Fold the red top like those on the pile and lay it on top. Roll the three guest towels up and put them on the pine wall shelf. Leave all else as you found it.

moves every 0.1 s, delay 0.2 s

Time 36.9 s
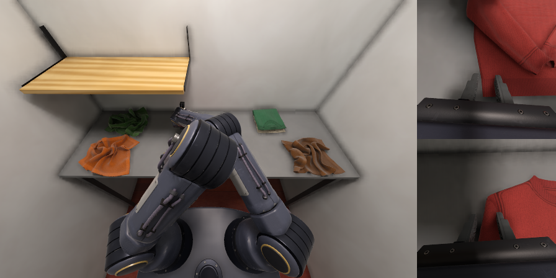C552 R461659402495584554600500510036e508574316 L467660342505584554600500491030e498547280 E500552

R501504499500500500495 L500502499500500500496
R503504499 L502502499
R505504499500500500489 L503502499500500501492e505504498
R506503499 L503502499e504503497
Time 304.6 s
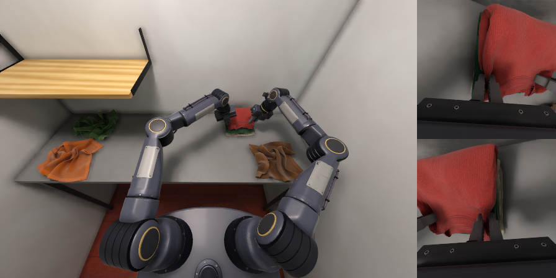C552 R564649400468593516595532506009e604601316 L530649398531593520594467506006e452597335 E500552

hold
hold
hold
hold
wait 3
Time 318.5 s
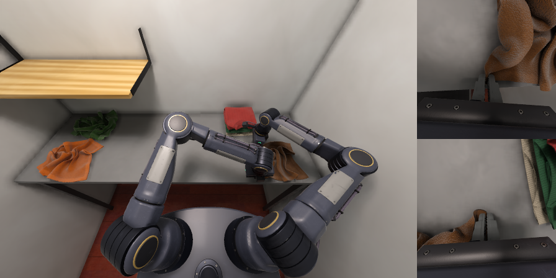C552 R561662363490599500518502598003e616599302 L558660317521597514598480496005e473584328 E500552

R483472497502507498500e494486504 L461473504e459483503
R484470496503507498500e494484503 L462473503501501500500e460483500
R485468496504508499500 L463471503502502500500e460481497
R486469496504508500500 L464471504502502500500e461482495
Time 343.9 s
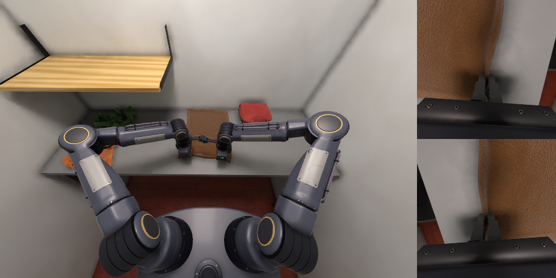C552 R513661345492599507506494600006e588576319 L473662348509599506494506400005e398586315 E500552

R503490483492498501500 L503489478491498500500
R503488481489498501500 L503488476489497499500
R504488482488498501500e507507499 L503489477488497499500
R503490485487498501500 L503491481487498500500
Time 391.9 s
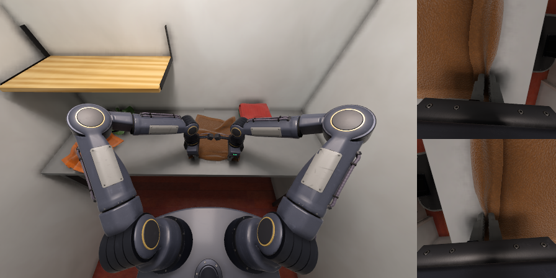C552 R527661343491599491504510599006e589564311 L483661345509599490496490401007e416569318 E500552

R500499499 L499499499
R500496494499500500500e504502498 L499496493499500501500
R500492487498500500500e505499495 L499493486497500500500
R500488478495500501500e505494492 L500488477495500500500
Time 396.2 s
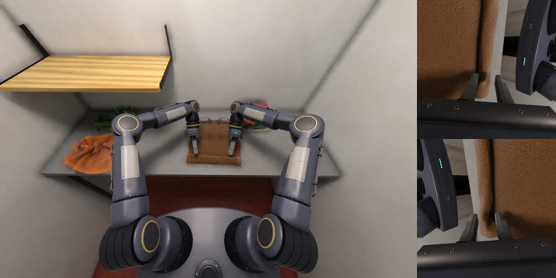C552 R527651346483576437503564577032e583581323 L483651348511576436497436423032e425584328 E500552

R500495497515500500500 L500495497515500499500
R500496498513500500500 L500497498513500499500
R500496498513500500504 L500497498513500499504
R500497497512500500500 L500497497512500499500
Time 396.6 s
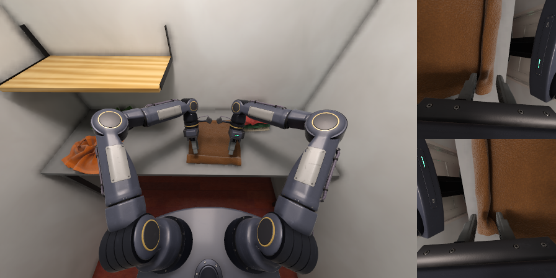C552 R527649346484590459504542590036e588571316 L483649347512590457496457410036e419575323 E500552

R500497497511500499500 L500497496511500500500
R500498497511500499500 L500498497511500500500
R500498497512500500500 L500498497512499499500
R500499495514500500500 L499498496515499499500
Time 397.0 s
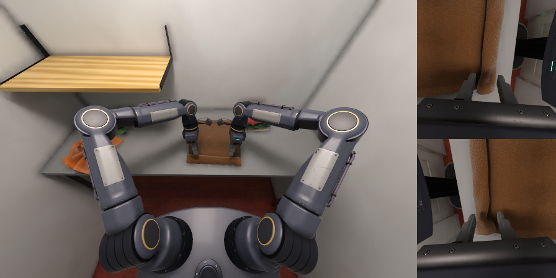C552 R527648345485595472504529596040e590564310 L483648346512595471495471404040e416568317 E500552

R500499495517501500503 L499499494517500498503
R500499493519501501500 L500499493518500497500
R500499493518500502505 L500499492517500496504
R500499493517499503500 L500499491517500496500e490483478
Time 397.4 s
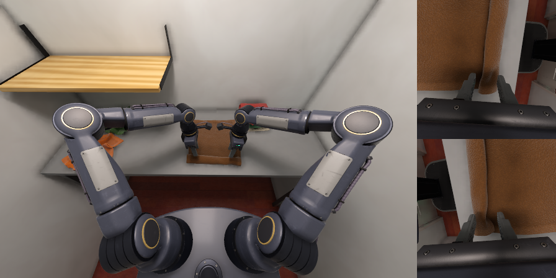C552 R527648344485599493505508600040e592556302 L483648345514599491495492400040e412560310 E500552

R500499493516499504500 L499499491516500495500
R500499492516499505500e504486476 L500500491515501494500
R500499491514499505500 L500499490514501494500
R500499493509500503500 L500499492509501496503
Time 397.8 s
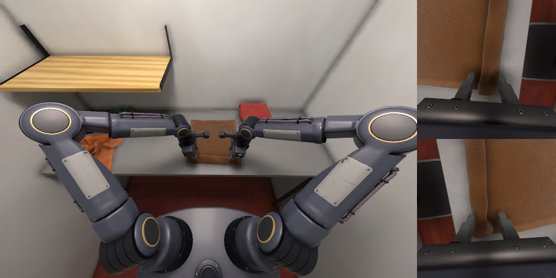C552 R527648341479596519504481598045e593549291 L483648342522596517496518402044e409553301 E500552

R500499497503500501500 L500499496
hold
R500500500
hold
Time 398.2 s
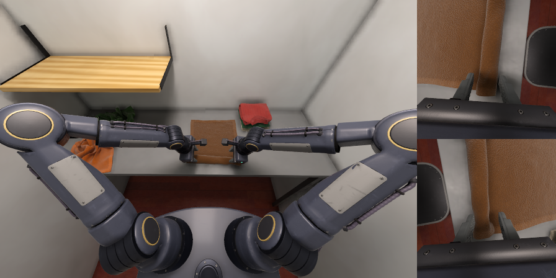C552 R527647339477594526504474597045e593547288 L483648340525594524496526404047e408550297 E500552

hold
R503510497498501495495 L500510499498499505493
R505520495496503491489 L500521499496498510487
R505524495496503490500 L500524499496497510500
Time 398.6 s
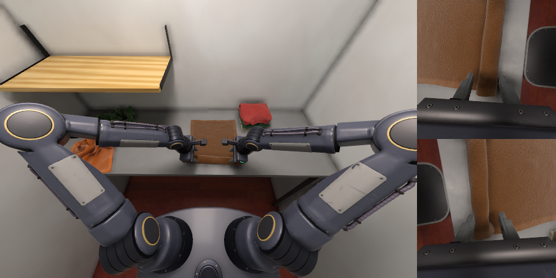C552 R528650339481595525504476597045e592547289 L483650340521595523495524403047e409551299 E500552

R504520496497502492500 L500520499498498508500
R502516497498501495500 L499516498499499505500
R501513498499500497500 L500513498500500503500
R500510499500500498500 L500509499
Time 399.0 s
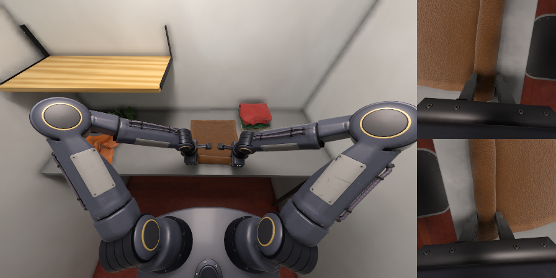C552 R529658338490597521505479598034e587550298 L483658339511597520495521402034e417554307 E500552

R500507499500500499495 L500507499500499501494
R500504500498500500500 L500504500498499501500
R500502500495500500494 L500502501495500501490
R500501501491500500500 L499501502491500500500
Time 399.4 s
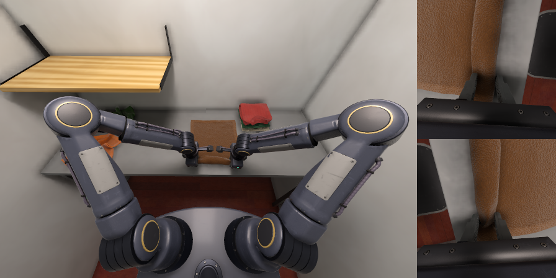C552 R529661338492598519504481598024e586551301 L483661340509598519496520402024e418555309 E500552

R500499502488500500494 L499501502488500500493
R500499503486500501500 L499500503486500501500
R500499503486500501494 L500500503485500501495
R500500502487500501500 L500500503486500500500
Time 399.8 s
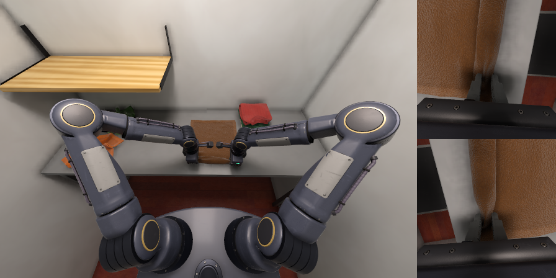C552 R529660339492599506504495600018e588556304 L483660341509599505495506400017e417560312 E500552

R500499502488500500493 L499500502488500500494
R500499502491500500493 L499499502491500500494
R500500500493500500495 L499500500493500501500
R501500499496500500495 L499500500
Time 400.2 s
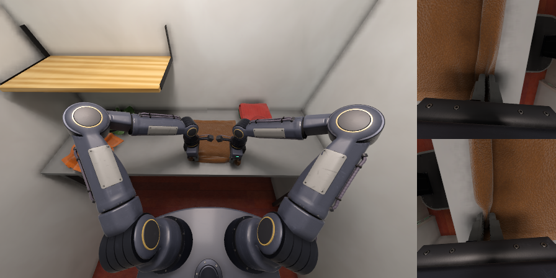C552 R529660340491599490504511599010e589561308 L483660342509599489496489401005e416566316 E500552

R501499498 L499500499
R500496494499500500500 L499497494499500500490
R500492489498500501500 L499493489498500500500
R499487483495500501500e505498494 L498487482495500499500e493498495
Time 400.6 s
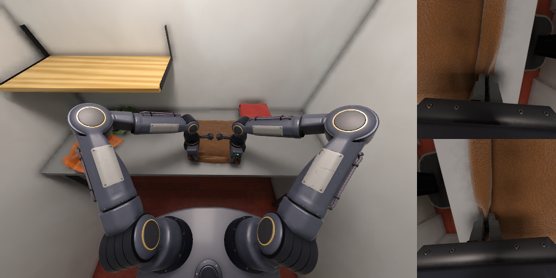C552 R529659339491599486504514599008e589562308 L483659341508599485496486401004e417566317 E500552

R499484480493500501500 L498484479493500499500
R498485481492500501500 L498485480491500499500
R499489486491500501500 L500488485491500500500
R500494494488500502500 L500494494488500500500
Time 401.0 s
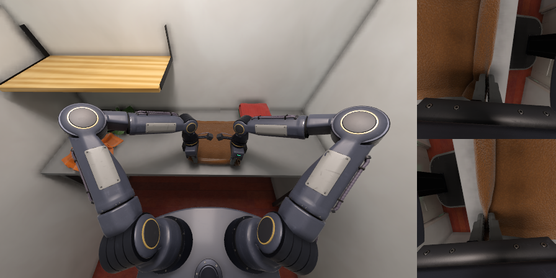C552 R528654333489597478504522597008e591560306 L482654334509597477495477403004e414565314 E500552

R500499501486500502500 L500499501486500499500
R500501506487501501500 L500501506487499499500
R499501507488501501500 L500501506488499500500
R500501506489500501500 L500501506489500500500
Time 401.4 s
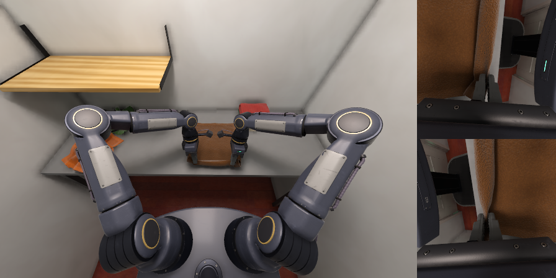C552 R528653333487591460504540591008e591565310 L482653334510591459496459409004e415570318 E500552

R500502506489500501500 L500502507489500500500
R500502507489500501500 L500502507489500500500
R500502508489501501500 L500502507489500500500
R500502508489501501500 L500502508489500500500
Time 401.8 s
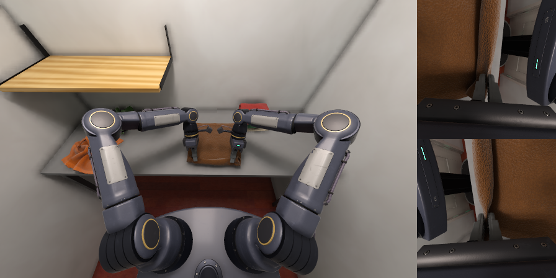C552 R528654336485583447504554584008e589572316 L482654337510583445496445416004e418577323 E500552

R500502508488500501500 L500502508489500500500
R500502510486500501500 L500502510486499500500
R500503512484500501500 L499503512484499501500
R500504510487501501500 L499504511486500501500
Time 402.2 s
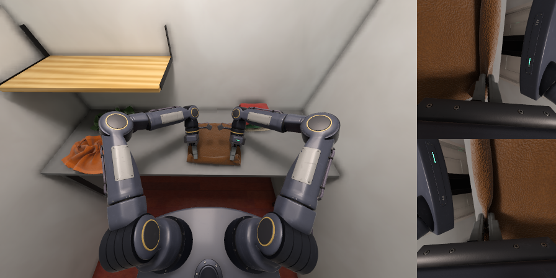C552 R528655340484572433503569573007e585581323 L482655342511572431497431428004e423585328 E500552

R499503506491500501500 L500504506491500500500
R500502499495500500500 L500502499496500500500
R500502494 L500501494
R500501494 L500501494
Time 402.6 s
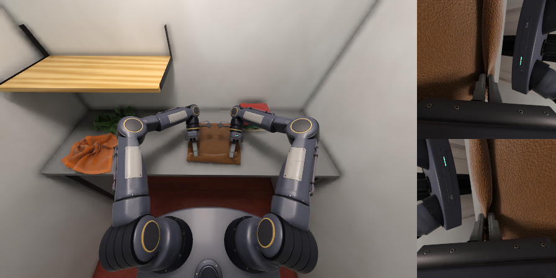C552 R528656342483564425503577564007e581589327 L482656344511564424497423436004e428593331 E500552

hold
hold
hold
hold
hold
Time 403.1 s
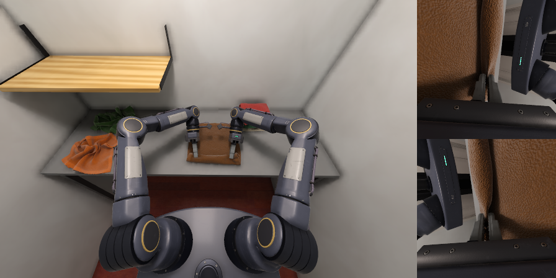C552 R528656341483563425503577564007e581589327 L482657343510564424497424436004e428593331 E500552

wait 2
R500499502 L500499501
R500499505 L500499503
L500499502
R500499501500500500513 L500498499500500500516
R500497498 L499497498
R500496498500500500517 L499496498500500500520
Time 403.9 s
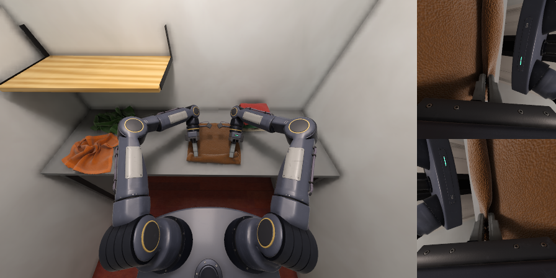C552 R528656343483563425503577564007e580589327 L482656344510564424497424436004e428593331 E500552

R499495499 L500496499
R499494501501500500500 L500495501
R500492505504500500500 L500492506503500500500
R500490509507500500504 L500490510507500500504e499494498
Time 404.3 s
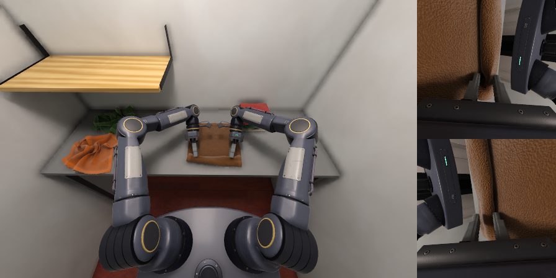C552 R528655343483563425503577564024e580588327 L482655344510564424497424436024e428592331 E500552

R500489511511500499500e503488495 L500489511512500499500
R500489510515500499504 L499490510515500499505
R500490506518500499500 L500490505518500499500
R500492500519500499505 L500491500519500499504
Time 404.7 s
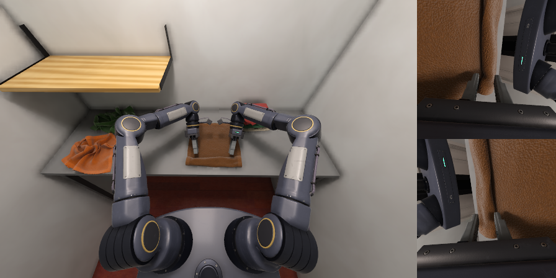C552 R528652346483572433503569573032e582583324 L482652348511572432496432427033e426587329 E500552

R500494498517500500500 L500493498517500499500
R500495497515500500500 L500495497514500499500
R500496498513500500500 L500497498513500499500
R500496497512500499505 L500496497513500499505
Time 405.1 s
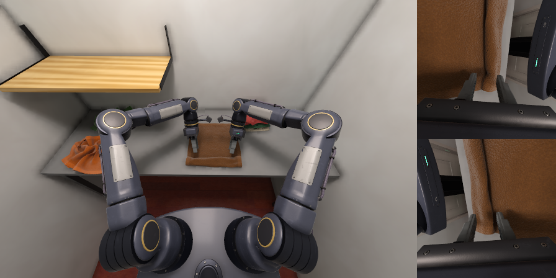C552 R528649347484586452504549587037e586572318 L482649349512587451496451413037e421576324 E500552

R500497497512500499500 L499496497512499500500
R500498497512500500500 L500497497511500500500
R500498497512500500500 L500498497511500499500
R500498496511500500500 L500498497512500499500
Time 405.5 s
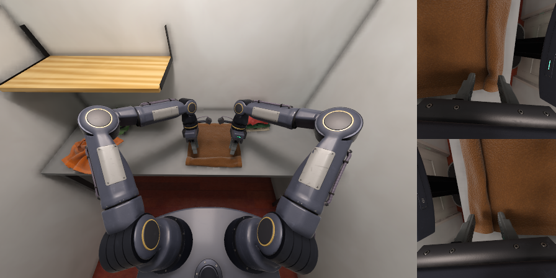C552 R528648347485594471504530595042e589565311 L482647348512594469496469405042e417569318 E500552

R500498496514500500500 L499499496515499499500
R500499495517501500503 L499499494517500498503e489482480
R500499493519501501500 L500499492518500497500e488482478
R500499492518500502504 L500499491518500496504
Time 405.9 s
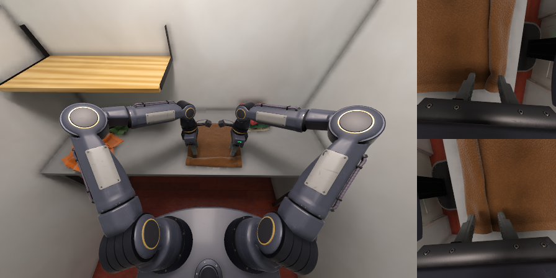C552 R528647345485598490504511599042e591558304 L482647346514598489496489401042e413562311 E500552

R500499491517500503500 L500499490517500496500
R500499490516500504500 L500499489516500495506
R500499489516499504500e503485474 L499499488515501494500
R500499489514499504500e501487477 L500499488513501494500
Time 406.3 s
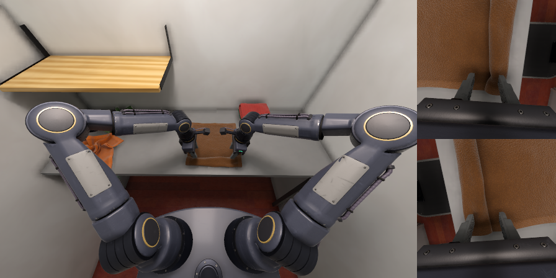C552 R528647342481597514505487599046e592549292 L482647343520597512496514401048e410554302 E500552

R499500492508499503500 L500500492508501496500
R500500496
hold
R500499500500500500500
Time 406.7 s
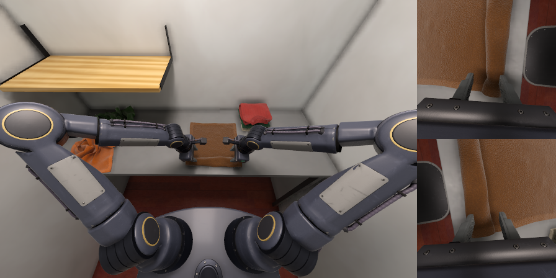C552 R528647339477594526504474597046e593546287 L482647340526594524495526404048e409549296 E500552

R500501498500500499497 L500501498499499501492
R499511492496501495500 L502511494497498506500
R497522486492502490500 L505521490495498511484
R497525487492503489500 L506524490495498511500
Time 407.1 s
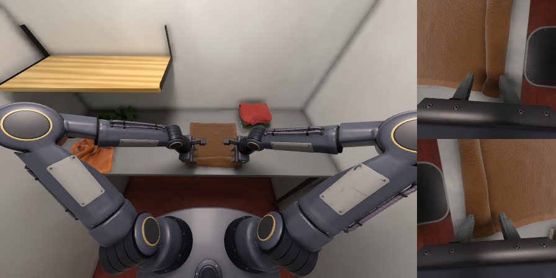C552 R528648339478594526504475597046e592546288 L482648340524594523496525403048e411549298 E500552

R498522489494502491495 L504522492496498509500
R499517493497501494500 L501518495498499506500
R499513497 L500513497
R500510499500500498500 L500510498500500502500
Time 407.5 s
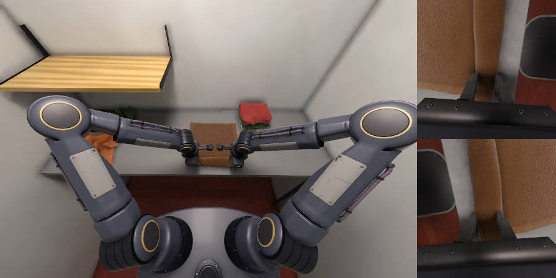C552 R527658334492598516504484599038e585549298 L484658336510598517495518402032e420553307 E500552

R500507499500500499493 L500507499500499501495
L500504500
R500501500502500500493 L500502500502500500490
R500501501503500500500 L500501501503500500500e500502501
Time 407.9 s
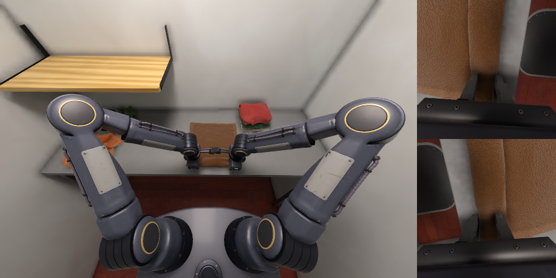C552 R527661334494598516504484599032e584550301 L484661336508598517496518402032e421554309 E500552

R500501502505500500494 L500501502504500500490
R500501504506501500500 L499502503505500500494
R500501504507500500493 L499501503507500500490
R501501504508500499500 L499501503508500500500
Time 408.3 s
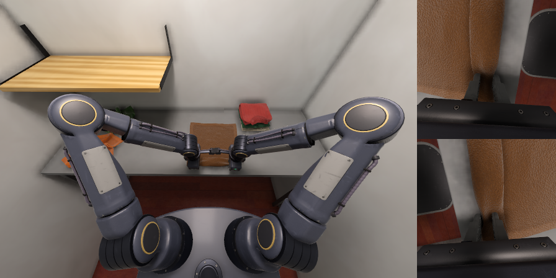C552 R527661335494597522504479598019e583549301 L485661337508597522496522403019e422553309 E500552

R501501503509500499493 L499501503508500500493
R501500503511500499493 L499501504510500499493
R501500503512500500495 L498501503512500499495
R501500502508500500495 L499500502509500500495
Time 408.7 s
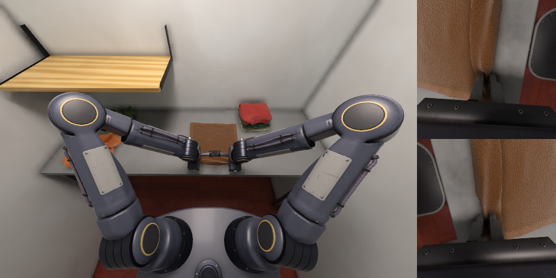C552 R527661337494594533504467594010e580547300 L485661338508594532496533406010e424551308 E500552

R501500500 L499500500503500500500
R501498498498501499500 L498499499497499500500
R501496495494501500500 L497497496493499500500
R500492492488500501500 L497493493489500501500
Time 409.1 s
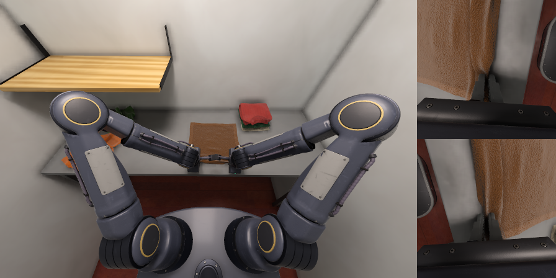C552 R527661337494591541504459591008e579547300 L485660338509591541496541409007e425550307 E500552

R500489490484499502500 L498490490485501500500
R499489491485499502500 L499490490484500500500
R499492492487500502500 L499492492486500499500
R499494494488500501500 L499494494488500500500
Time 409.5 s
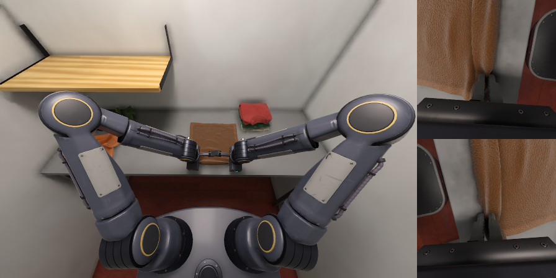C552 R527657334493597525504475597007e582545296 L484657336509596525496525403006e421549305 E500552

R499494494488500501500 L499494494488500500500
R499495495489500501500 L500495495489500500500
R499496495489500502500 L500495495489500499500
R500497496489500501500 L500496496489500499500
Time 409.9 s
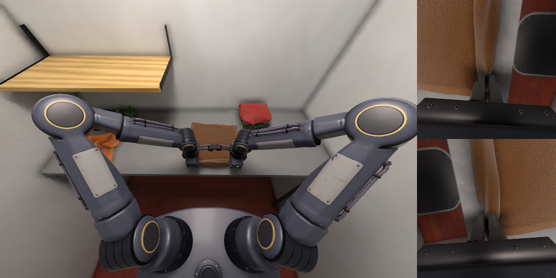C552 R527655332491599508504492600007e585548297 L484655333509599507496508400006e418552306 E500552

R500497497489500501500 L500497497489500500500
R500498500487500501500 L500499500487500500500
R500499503483500502500 L500500503483500500500
R500501506481500502500 L499501506481500500500
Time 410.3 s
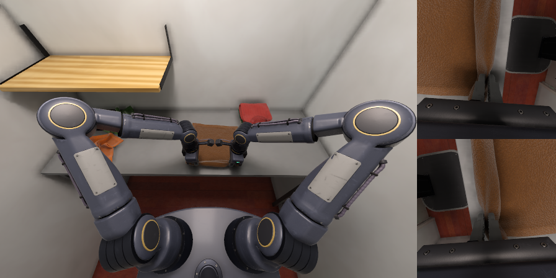C552 R527654331489599493505507600007e588552301 L484654332510599492496492400006e416557309 E500552

R500501508481500502500 L500501508480500500500
R500501510480500502500 L500501510480500500500
R500502512480500502500 L500502512480500500500
R500502512481501501500 L500502512481499500500
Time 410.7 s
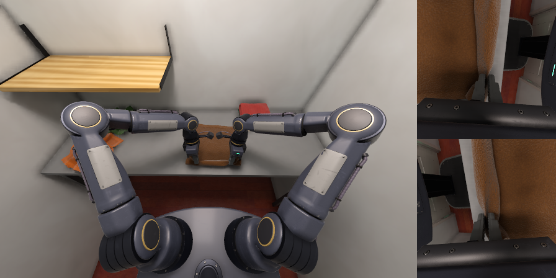C552 R527654334486593467504534594007e588563311 L484654335510593466496466406006e418568319 E500552

R500502512481501501500 L500502512481499500500
R500502511482500501500 L500502511483500500500
R500503509484500501500 L500502509484500500500
R500502507486500501500 L500502507486500501500
